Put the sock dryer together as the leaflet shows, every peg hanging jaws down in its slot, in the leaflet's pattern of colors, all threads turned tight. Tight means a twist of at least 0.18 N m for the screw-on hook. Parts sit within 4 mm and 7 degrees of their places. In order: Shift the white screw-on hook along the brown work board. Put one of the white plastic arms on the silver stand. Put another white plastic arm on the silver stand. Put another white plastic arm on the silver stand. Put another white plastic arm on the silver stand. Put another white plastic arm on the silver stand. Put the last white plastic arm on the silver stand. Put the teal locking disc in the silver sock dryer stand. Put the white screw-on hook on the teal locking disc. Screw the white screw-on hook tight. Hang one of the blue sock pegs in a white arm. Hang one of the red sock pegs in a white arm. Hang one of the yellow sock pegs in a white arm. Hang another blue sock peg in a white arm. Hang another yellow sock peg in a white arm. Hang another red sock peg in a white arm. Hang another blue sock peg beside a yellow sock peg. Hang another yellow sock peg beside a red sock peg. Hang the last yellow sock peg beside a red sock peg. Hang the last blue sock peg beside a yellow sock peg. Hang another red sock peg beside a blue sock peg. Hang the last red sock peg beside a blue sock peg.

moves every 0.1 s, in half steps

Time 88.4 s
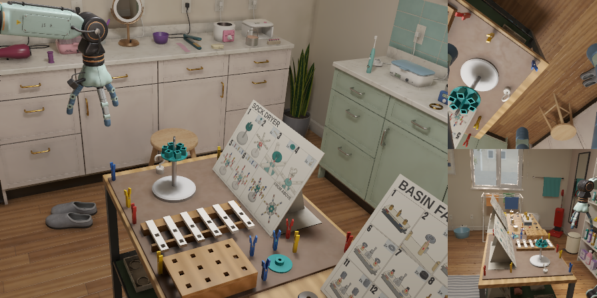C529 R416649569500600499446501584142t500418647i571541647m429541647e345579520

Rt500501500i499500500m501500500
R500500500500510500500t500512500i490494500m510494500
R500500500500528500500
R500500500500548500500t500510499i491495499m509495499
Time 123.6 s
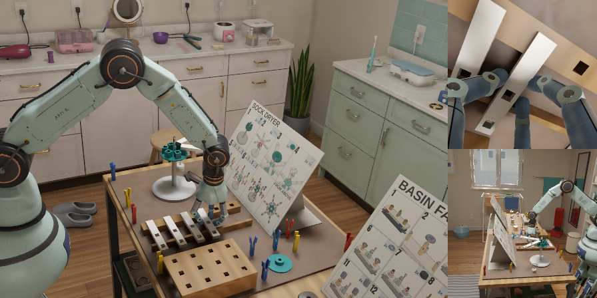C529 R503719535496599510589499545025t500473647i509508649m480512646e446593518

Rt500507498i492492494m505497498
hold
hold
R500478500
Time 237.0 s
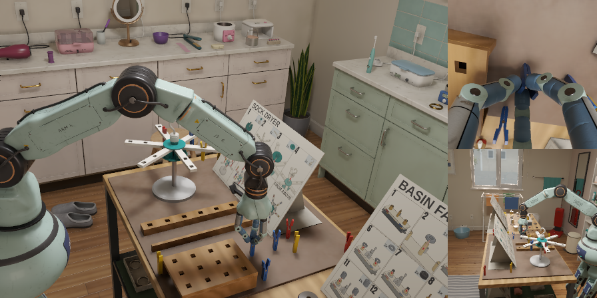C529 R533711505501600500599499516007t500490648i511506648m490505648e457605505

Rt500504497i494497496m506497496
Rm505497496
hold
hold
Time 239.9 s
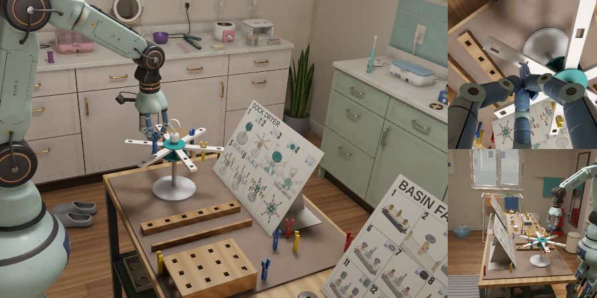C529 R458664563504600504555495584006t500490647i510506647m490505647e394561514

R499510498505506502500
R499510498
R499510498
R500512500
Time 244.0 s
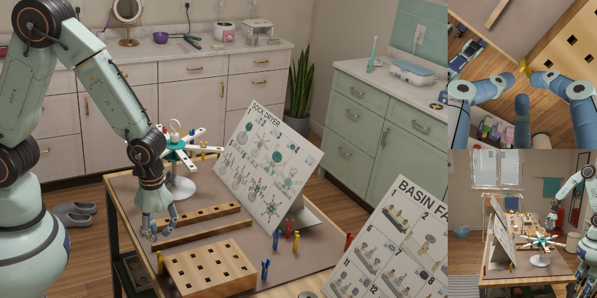C529 R470696486508600501558496419021t500482647i516509647m484509647e412566499

R502522486
hold
hold
R500500500500500500500
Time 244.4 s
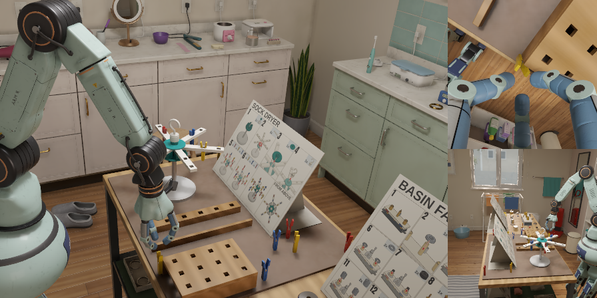C529 R470699484509600500554495416021t500482647i516509647m484509647e414567498

hold
R500504500500502500500
R501524502500508500500
R502546505500514500500
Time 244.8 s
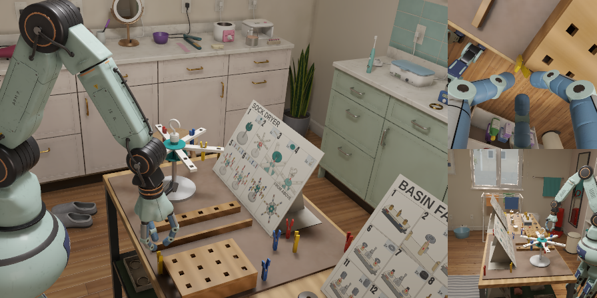C529 R470701484509600500551496414021t500482647i516509647m484509647e416568498

R502552504500510500500
R501544502
R498524501
R498508501
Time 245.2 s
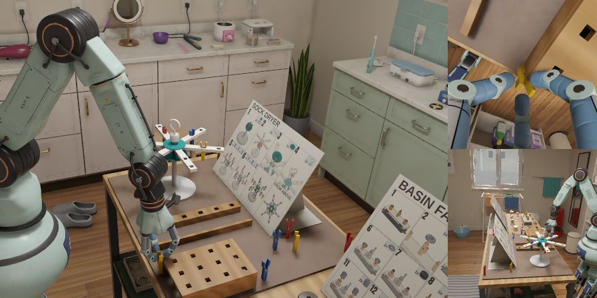C529 R470710485508600500547496412021t500482647i516509647m484509647e423572496

hold
Rt500505500i495498500m505497500
hold
Rt500505500i495497500m505497500
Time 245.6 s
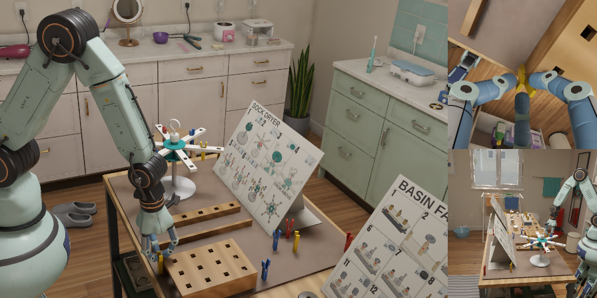C529 R470710485509600500547496412014t500485647i513508647m487507647e423572496

Rt500505500i494497500m505497500
Rt500505500i495497500m505497500
Rt500505500i494497500m506497500
Rt500502499i496498498m504498498
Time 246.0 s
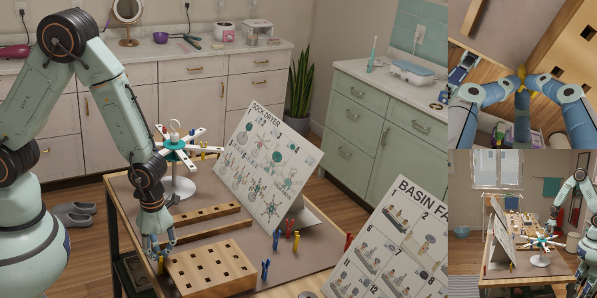C529 R470710485509600500547496412006t500489648i510506648m490505648e423572496

Rt500503498i494497496m506497496
Rt500504497
Rm505497497
Rt500503498i495497497
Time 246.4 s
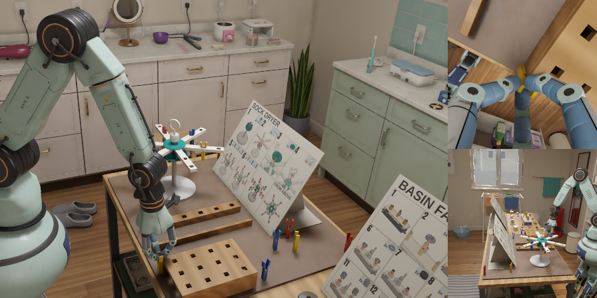C529 R470710485509600500547496412005t500489647i509505647m491505647e423572496

hold
hold
R498478501
R495454509500496500500
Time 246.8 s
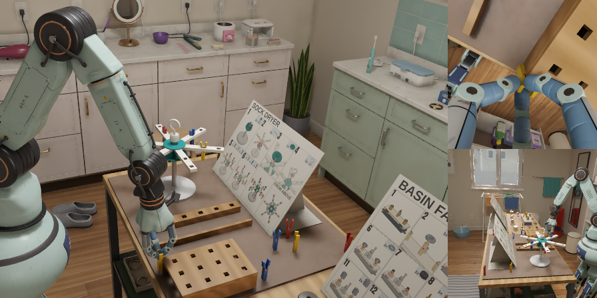C529 R470708485509600500547496412005t500489647i509505647m491505647e422571497

R485438535500488500500
R473432562500482500500
R467432583501476502500
R464434595501474502500
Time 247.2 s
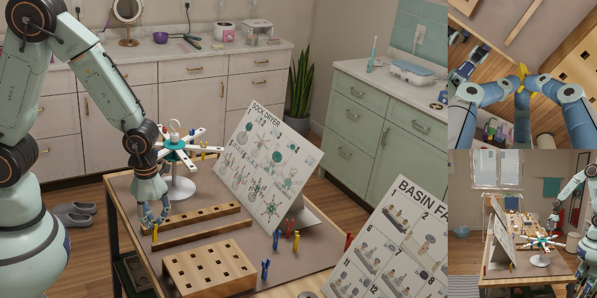C529 R465694497509600500558495419005t500489647i509505647m491505647e406563503

R468436600501470502500
R472436603501468502500
R474434604503468503500
R477434600503468503500
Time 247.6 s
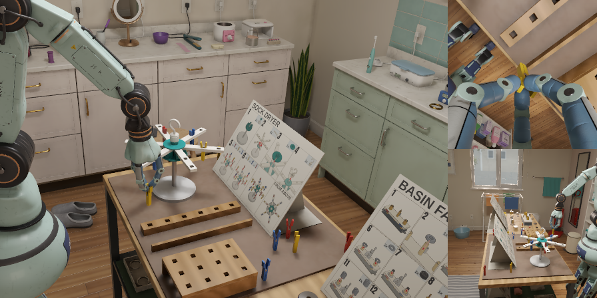C529 R458678522508600502577495436005t500489647i509505647m491505647e389559506

R482432600503466501500
R482434602503466501500
R481436605503466503500
R483442609503466503500
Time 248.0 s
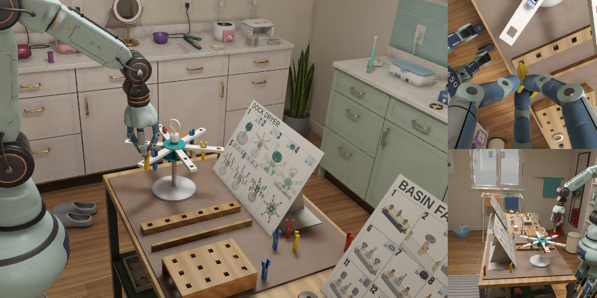C529 R454663544507600505591496458005t500489647i509505647m491505647e382559506

R484450610503468501500
R484460615503470501500
R481476618503470501500
R479490619503472501500
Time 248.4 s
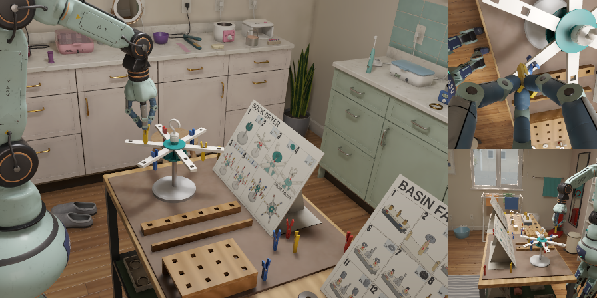C529 R450656569506600506598495480005t500489647i509505647m491505647e387559510

R480510608503476501500
R484526591503482501500
R491534557503488501500
R495534524502494499500
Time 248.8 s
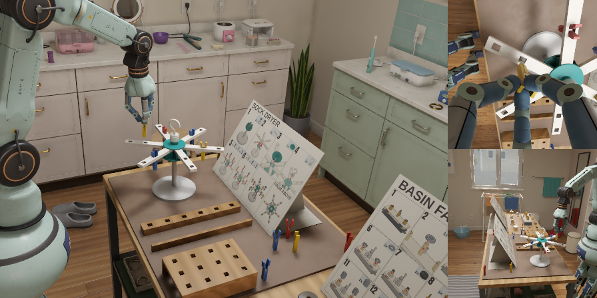C529 R447661585505600507600496491005t500489647i509505647m491505647e393562519

R499522507
hold
hold
hold
R499502503498494495500
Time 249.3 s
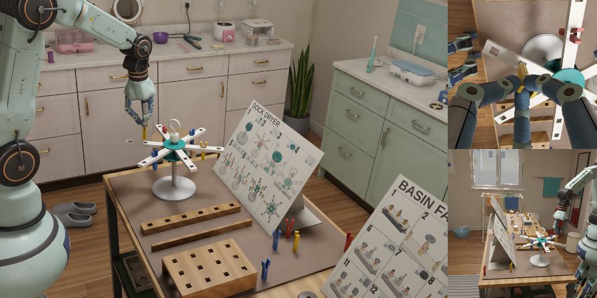C529 R447663585505600508600495492005t500489647i509505647m491505647e394562520

R497502503495490489500
R497502503
R499500503498498496500
Ri496497498m505497497
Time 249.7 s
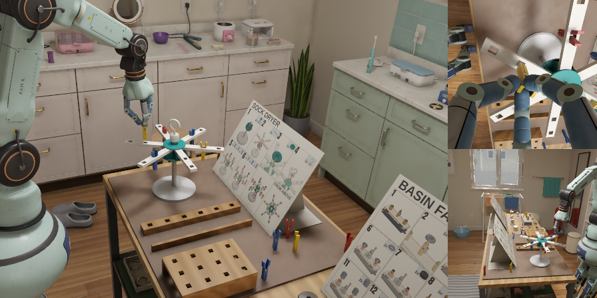C529 R447663586510599505599490497005t500489647i509505647m491505647e393562521

hold
hold
R499504498498500501500
R499506498
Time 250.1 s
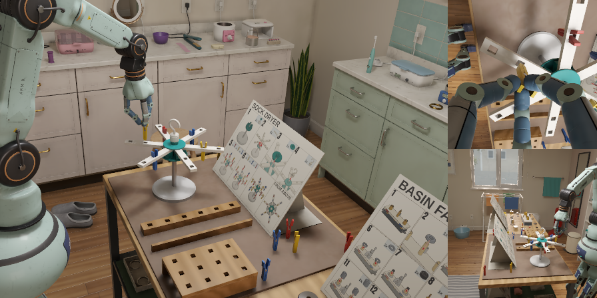C529 R447664586510599505599490497005t500489647i510505647m491505647e393562521

R500508500
R500510500
R500514500
R500514500
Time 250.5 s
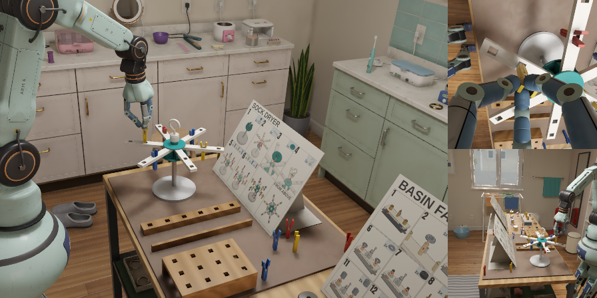C529 R447666586510599505599490497005t500489647i510505647m491505647e394562522

R500508500
hold
hold
R500516500
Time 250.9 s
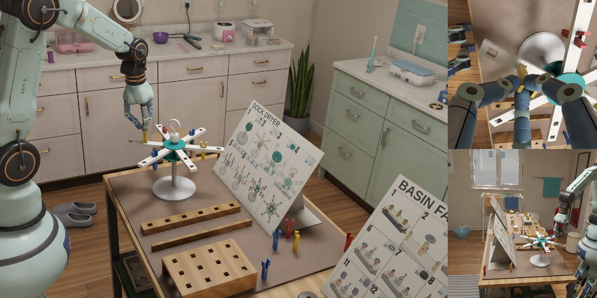C529 R447667586510599505599490497005t500489647i510505647m491505647e394562522

R500532500499502498500
R500540500
R500536500500500500500
R500526500
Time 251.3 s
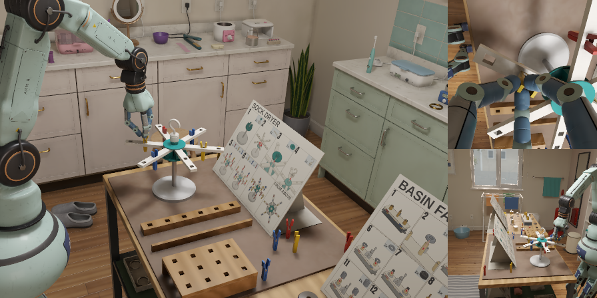C529 R447675586511599504599490496005t500489647i510505647m491505647e397564525

R500516500t500503499i497498498m503498498
R500510500t500501499i499499499m501499499
R500506500t500499500i501501500m499501500
Rt500497500i503502500m497502500
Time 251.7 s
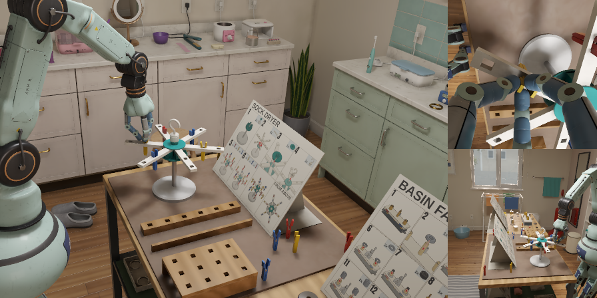C529 R447677586511599504599490496007t500488647i510505647m490505647e398564527

Rt500495500i504503500m496502500
Rt500494500i505503500m495503500
Rt500497500i503502500
R500498500m498502500
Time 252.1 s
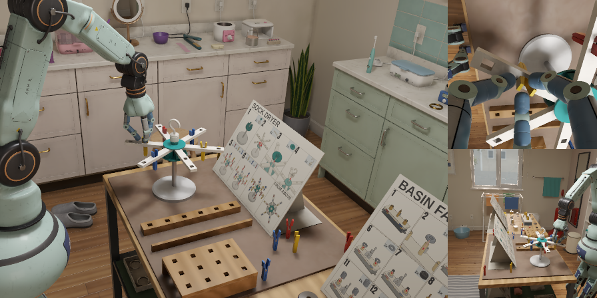C529 R447677586511599504599490496018t500482647i515508647m485508647e398564527

R500480500m500501500
R500458500
R502430504
R506412508
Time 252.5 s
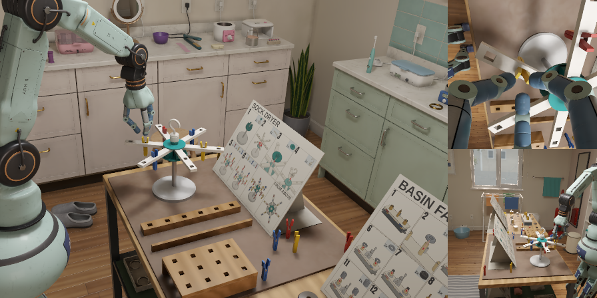C529 R447671586511599504599490496019t500483647i515508647m485509647e395563523

R515406518
R523412527
R532442538
R538474545
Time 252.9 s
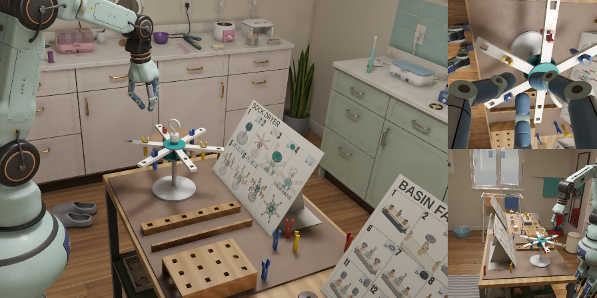C529 R452650592511599504599489496019t500483647i515508647m485509647e395563523

R530504537
R519520522
R509516509
R503504503
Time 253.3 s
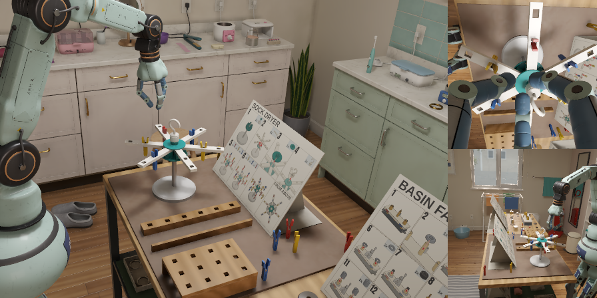C529 R456653597510599504599490496019t500483647i515508647m485509647e399565528

hold
hold
B501500500
B509500500
B522500500
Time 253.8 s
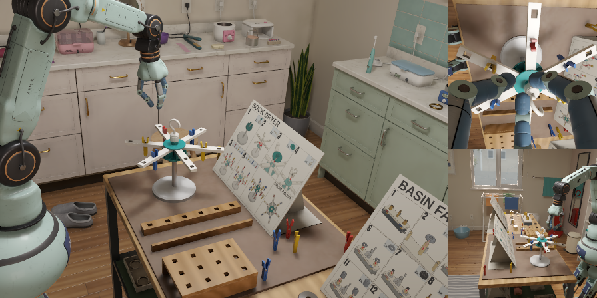C529 R457652597511599504599489496019t500483647i515508647m485509647e400565529

B537499500
B549499501
B555499501
B554499500
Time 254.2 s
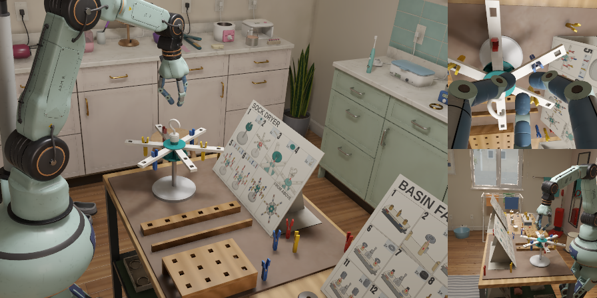C529 R475652606511599504599490496019t500483647i515508647m485509647e418565537

B549499500
B538500500
B525500500
hold
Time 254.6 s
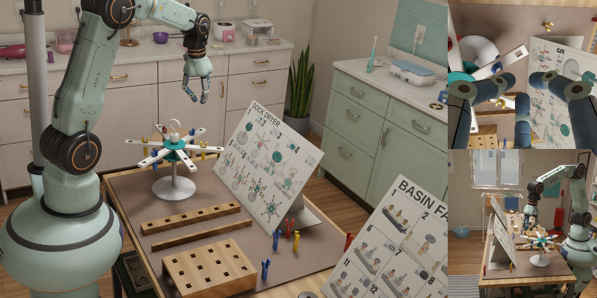C529 R492653614510599504599490496019t500483647i515508647m485509647e434565545

hold
R495496498m499500500 B500500500
R515498513499494498500t500499500i501501500
R540504535499488498500
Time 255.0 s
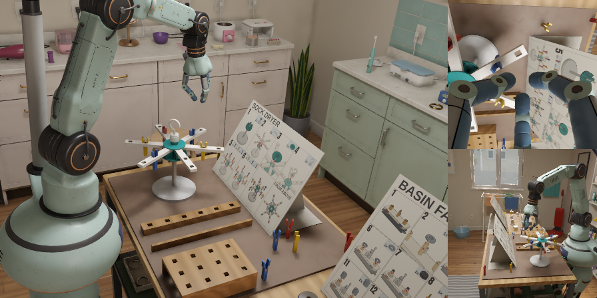C529 R492652615511599504599489498019t500482647i515508647m485509647e435566546

R558510555498480496500
R565518567499472494500
R571532575499464492500
R570544578499460492500
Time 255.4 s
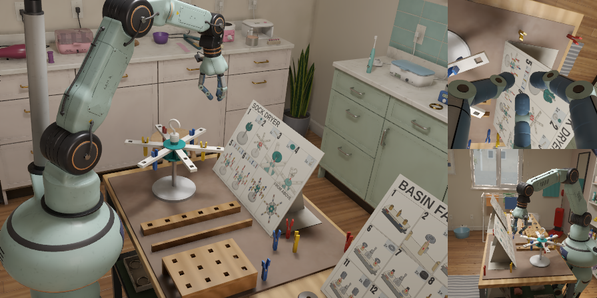C529 R506656629513599505597486518020t500482647i516509647m484509647e446575559

R565558576498460490500
R560570570497458488500
R556578565497458488500
R555584559498458490500
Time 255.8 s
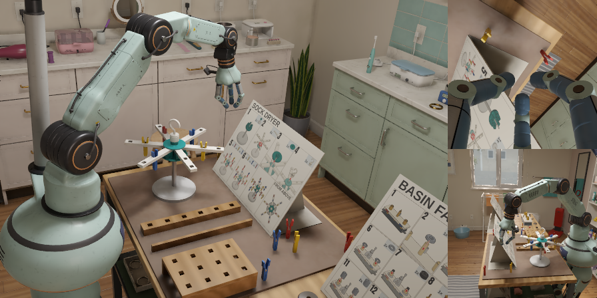C529 R520671645518598507586481548020t500482647i516509647m484509647e456591574

R559586548498458490500
R566588538497460488500
R567586527497466488500
R562576516498472490500
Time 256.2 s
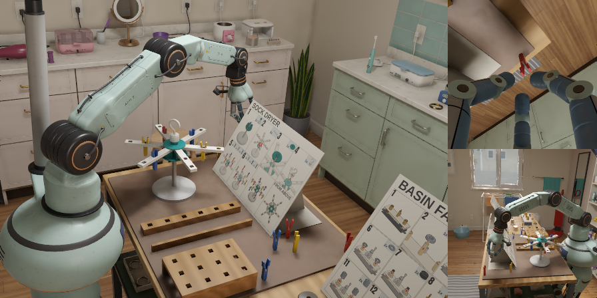C529 R534690653522597509567478571020t500482647i516509647m484509647e465610582

R545560508499478492500
R526540504500486496500
R512520501
R504508500
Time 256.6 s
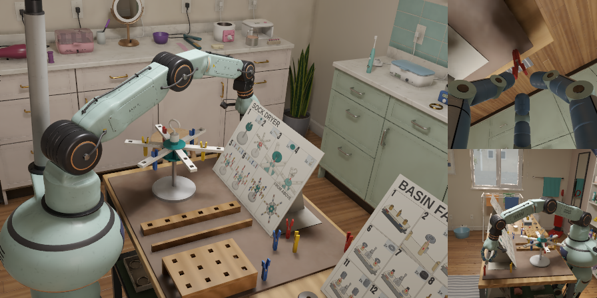C529 R541699655523597511558477578020t500482647i516509647m484509647e470620584

R500502500499500498500
hold
hold
R500494500497488499500
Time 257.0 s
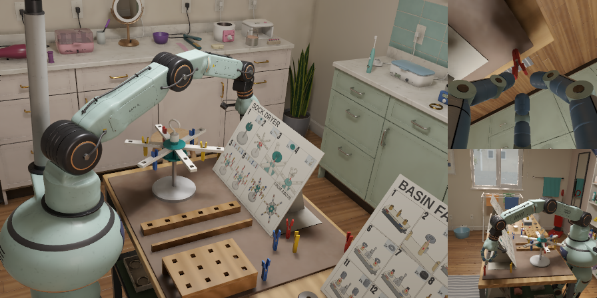C529 R541699655524596510558477578020t500482647i516509647m484509647e469620584

R500490500492474497500
R503490501489470496500
R503492501489468496500
R504494498492470497500
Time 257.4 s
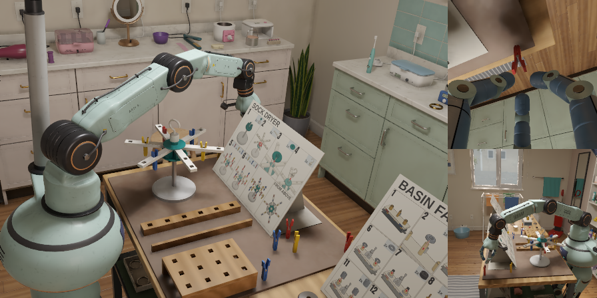C529 R541697655524597509539482590020t500482647i516509647m484509647e469621585

R505494498492472497500
R506498495490472498500
R506502495489472496500
R505502498491472495500
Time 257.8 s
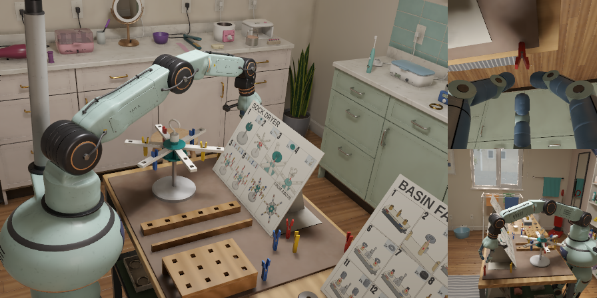C529 R542697654525597508518488598020t500482647i516509647m484509647e470622585

R504504498492470497500
R505508496490468498500
R503510497488466497500
R502512499488466497500
